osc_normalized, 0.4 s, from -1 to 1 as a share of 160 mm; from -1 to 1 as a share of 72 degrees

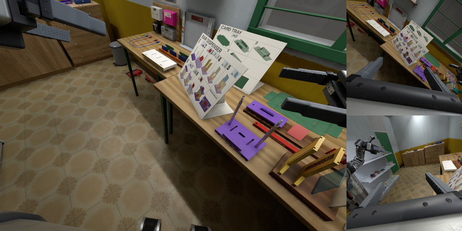R 355 -187 371, 34 94 -7, 94 -35 -4, 110. L 369 217 446, 77 -41 -50, -33 -91 24, 110. Base. Camera 118 10 527, 65 8 -75, 12 -99 0

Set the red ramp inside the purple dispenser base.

[-0.006, -0.006, 0.000, 0.000, 0.000, 0.000, -1.00, 0.006, -0.004, 0.001, 0.000, 0.000, 0.000, -1.00, 0.142, 0.001, 0.006]
